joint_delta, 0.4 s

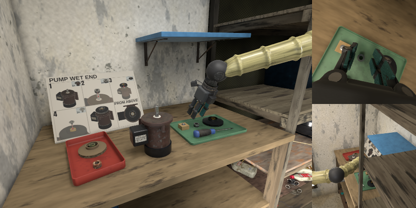R joints 116 42 54 92 87 55 54, 921 -281 77, 45 -3 -89, -6 -100 0, 45. Torso joints 527. Camera 392 316 365, 79 -54 -30, -57 -82 -3

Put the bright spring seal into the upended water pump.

R491499493502488490515500
